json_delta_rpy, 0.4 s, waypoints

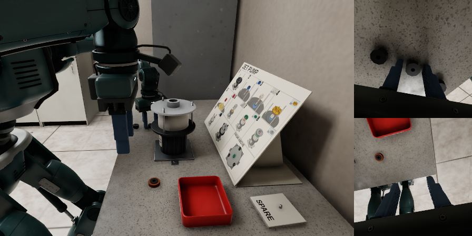R 392 -266 217, 0 1 -100, 1 -100 -1, 50. L 407 218 15, 0 0 -100, -90 -44 0, 36. Base. Camera 462 -614 404, 6 92 -40, 100 -6 0

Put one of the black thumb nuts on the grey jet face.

{"right": {"position": {"x": 0.0, "y": 0.2, "z": 0.6}, "rotation": {"roll": 0.3, "pitch": -0.3, "yaw": -0.1}}, "left": {"position": {"x": 0.2, "y": -0.1, "z": 0.7}, "rotation": {"roll": -0.1, "pitch": -0.1, "yaw": 0.0}, "grip": 0.00}, "base": {"forward": 0.4, "left": 0.0, "turn_left": 0.0}}
